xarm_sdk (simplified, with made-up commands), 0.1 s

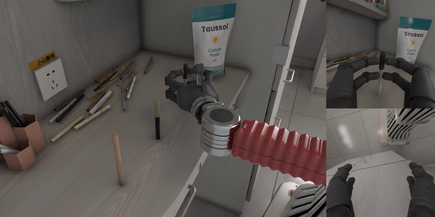R 307 -242 970, 0 0 -100, 0 100 0, 126, tips 18 -74 147, 18 74 147, -18 74 147, -18 -74 147. L 516 298 839, 78 -62 -2, -62 -78 5, 8, tips 18 15 130, 18 -9 130, -18 -9 130, -18 11 130. Camera 158 830 1178, 52 -64 -57, -79 -62 -2
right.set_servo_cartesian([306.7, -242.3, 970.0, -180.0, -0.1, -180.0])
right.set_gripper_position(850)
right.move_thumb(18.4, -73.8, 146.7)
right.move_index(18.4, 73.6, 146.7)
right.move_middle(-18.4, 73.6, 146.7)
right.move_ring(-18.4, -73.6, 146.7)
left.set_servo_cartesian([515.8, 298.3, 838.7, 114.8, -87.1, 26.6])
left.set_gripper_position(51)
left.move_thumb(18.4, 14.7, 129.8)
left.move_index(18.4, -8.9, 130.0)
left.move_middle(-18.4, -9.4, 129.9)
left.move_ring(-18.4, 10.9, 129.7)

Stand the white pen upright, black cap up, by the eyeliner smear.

right.set_servo_cartesian([306.9, -242.3, 970.0, -180.0, -0.1, -180.0])
left.set_servo_cartesian([515.7, 298.3, 834.9, 110.6, -87.5, 30.8])
left.set_gripper_position(31)
left.move_thumb(18.4, 13.1, 128.7)
left.move_index(18.4, -7.4, 129.0)
left.move_middle(-18.4, -6.6, 128.3)
left.move_ring(-18.4, 8.4, 128.7)
